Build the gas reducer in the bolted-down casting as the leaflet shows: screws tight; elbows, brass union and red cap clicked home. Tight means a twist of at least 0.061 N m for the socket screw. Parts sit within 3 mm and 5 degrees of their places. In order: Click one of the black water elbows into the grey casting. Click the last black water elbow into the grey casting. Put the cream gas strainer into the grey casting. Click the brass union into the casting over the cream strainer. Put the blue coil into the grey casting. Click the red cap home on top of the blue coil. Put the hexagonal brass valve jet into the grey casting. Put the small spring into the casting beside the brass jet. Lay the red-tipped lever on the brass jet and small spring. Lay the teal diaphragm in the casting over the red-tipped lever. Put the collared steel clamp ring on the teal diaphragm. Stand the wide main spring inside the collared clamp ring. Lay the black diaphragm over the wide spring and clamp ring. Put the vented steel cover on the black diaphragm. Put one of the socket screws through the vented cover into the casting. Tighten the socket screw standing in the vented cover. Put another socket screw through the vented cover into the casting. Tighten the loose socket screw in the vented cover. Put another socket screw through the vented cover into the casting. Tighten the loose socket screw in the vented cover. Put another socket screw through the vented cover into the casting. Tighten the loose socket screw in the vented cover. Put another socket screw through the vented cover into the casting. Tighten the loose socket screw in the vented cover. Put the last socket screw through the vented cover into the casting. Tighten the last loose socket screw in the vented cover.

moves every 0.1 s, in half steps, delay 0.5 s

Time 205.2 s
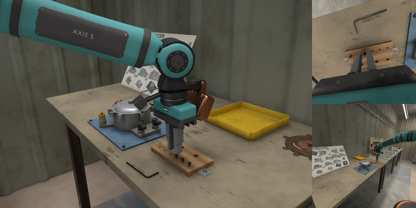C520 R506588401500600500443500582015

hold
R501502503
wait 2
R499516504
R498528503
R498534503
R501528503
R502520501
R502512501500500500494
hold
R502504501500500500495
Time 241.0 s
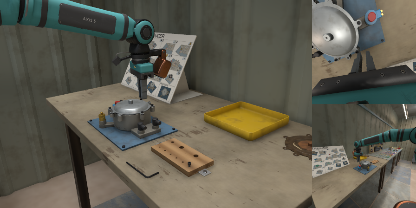C520 R483580485500600500459500591012

R522504501
R533504509
R540504514
R529504513
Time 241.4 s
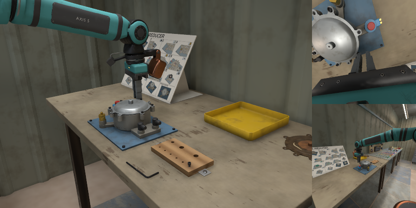C520 R478580484500600500459500591012

R509504509
R486504498
R467504490
R468504483
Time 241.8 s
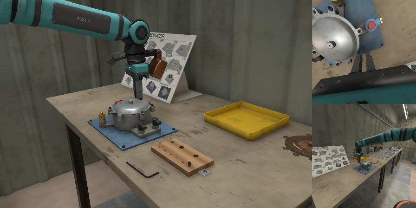C520 R480580485500600500459500591012

R482502481
R506504492
R522504499
R534504507
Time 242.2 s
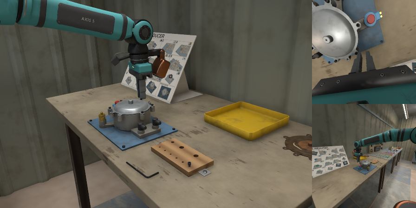C520 R481580485500600500459500591012

R541504512
R529504513
R511504509
R486504498
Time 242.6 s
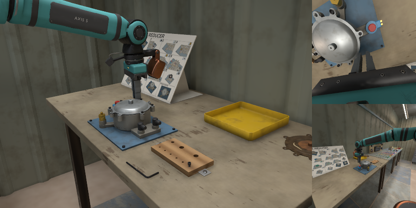C520 R478580484500600500458500591012

R469504490
R469504482
R484502482
R506504492
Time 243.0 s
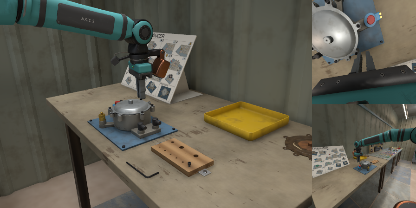C520 R482580485499600500459500591012

R522504499
R534504507
R538504513
R529504513
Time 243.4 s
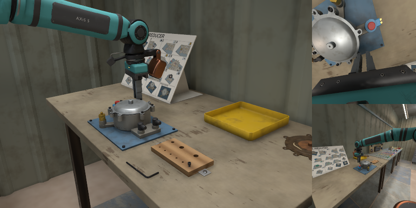C520 R478580484500600500459500591012

R509504509
R486504498
R469504490
R471504482
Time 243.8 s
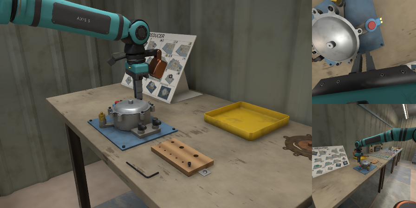C520 R480580484500600500459500591012

R484502482
R506504492
R522504499
R534504507
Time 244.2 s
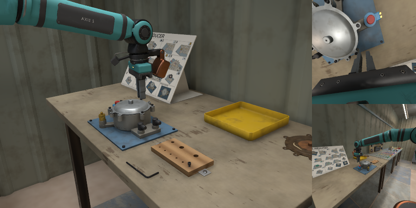C520 R481580485500600500459500591012

R540504514
R531506514
R511506509
R486506498
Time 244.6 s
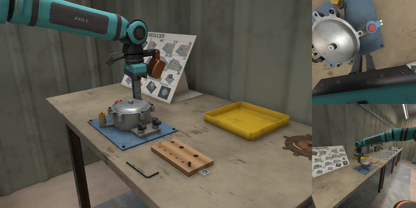C520 R478580484500600500458500591012

R469504491
R468504483
R480504480
R504504491
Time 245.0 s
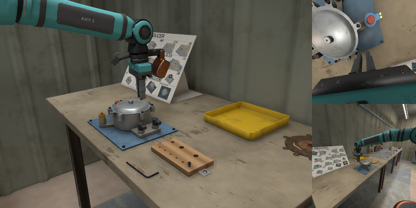C520 R482580485500600500459500591012

R521506498
R523506502
hold
hold
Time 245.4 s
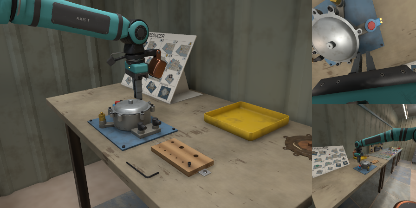C520 R478580484500600500459500591012

hold
R519506506
R527506514499496497500
R534506511499484497500
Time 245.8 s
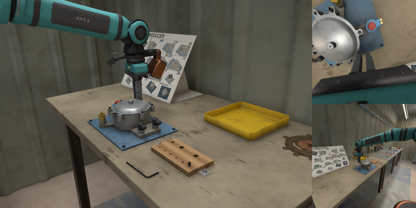C520 R479580484500600500459500591012

R532504501499466497500
R524502491500444500500
R514502487500428500500
R506504487500416500500
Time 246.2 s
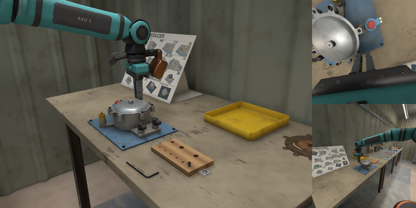C520 R480580485499600500459499591012

R500504490500412500500
R494504492500414500500
R490502490500420500500
R491502489500436500500
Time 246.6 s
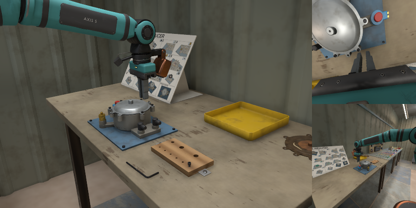C520 R484580485500600500443500582012

R494502487500454500500
R498504490501474502500
R500504494501486502495
hold
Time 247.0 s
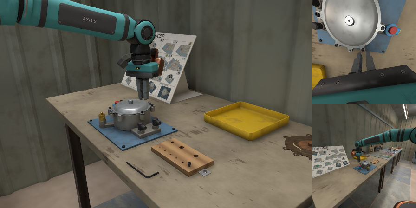C520 R484580483500600500412500548012

R502504500500498500497
hold
R504504499500502500497
R504504499500512500500
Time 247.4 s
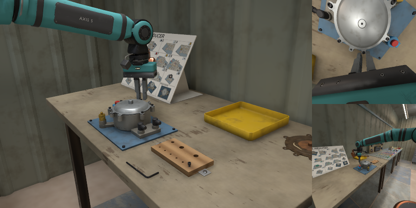C520 R482580481500600500403500525012

R504504499500526500500
R506504499500544500500
R506504498498560501500
R508504497498570501500
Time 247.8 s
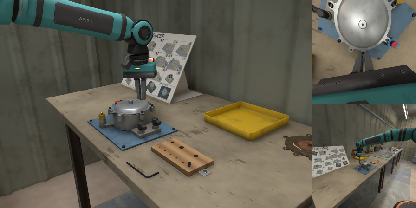C520 R482580481500600500403500523006

R507504497498576501500
R507504496500580500500
R507504495499580498500
R506504495499576499500
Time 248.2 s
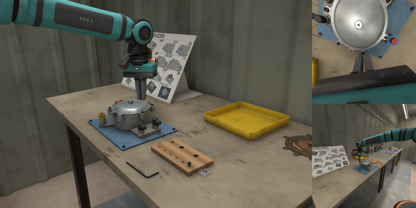C520 R482580481500600500407500537006

R506504497499568499500
R505504496500548500500
hold
hold
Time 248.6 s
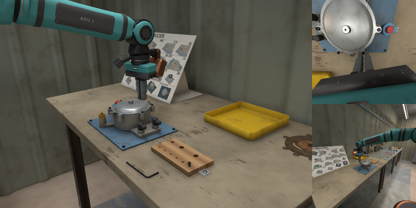C520 R483580481499600500429499570006

hold
hold
hold
R503504499500500500507
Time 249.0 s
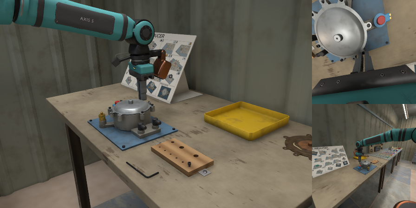C520 R483580481500600500456500590006

hold
hold
hold
R503492497
R508472488
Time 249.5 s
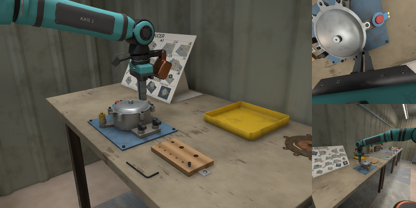C520 R483580480500600500458500591006

R517456464500498500500
R526454428500496500500
R539466390500494500500
R549482362500492500500
R554500344498492499500
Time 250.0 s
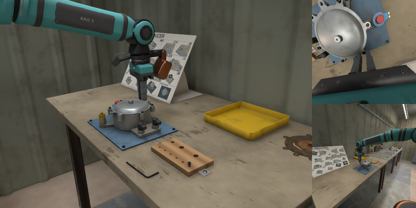C520 R483580480500600500458500591013

R557516339498492499500
R558528337498492499500
R558534336500490500500
R558538336500490500500
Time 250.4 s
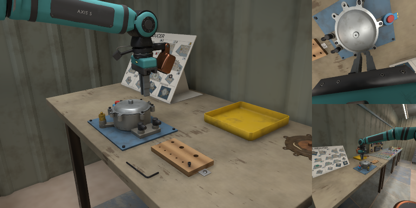C520 R487573469500600500457500590013

R558538336500490500500
R556538336498492499500
R556540336497492501500
R555538342497492501500
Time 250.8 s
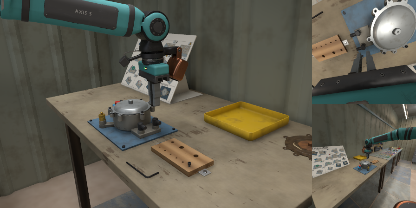C520 R495574444500600500453500588013

R553536352497492501500
R545534375498492499500
R533532407498494499500
R522530441
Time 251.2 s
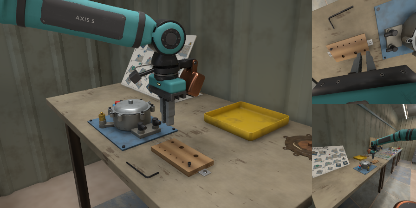C520 R504579419500600501448499585013

R511526469
R506520487
hold
hold
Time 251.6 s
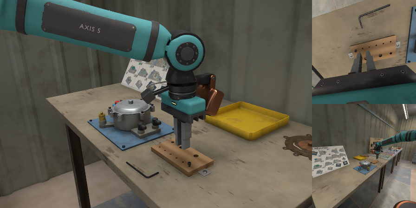C520 R512585397500600501445499583013

hold
hold
hold
hold
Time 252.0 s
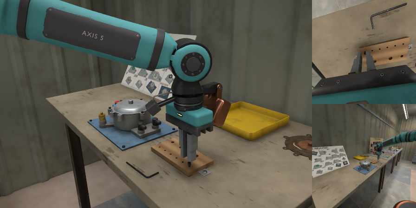C520 R514588391500600500444500583013

hold
hold
hold
hold
hold
R498502503
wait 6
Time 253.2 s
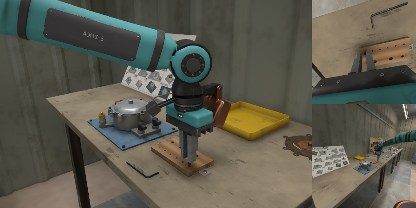C520 R514588391500600500444500583013

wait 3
R501516503
R499528504
R499534504
R499530502
hold
R502510501500500500495
hold
R501504503500500500497
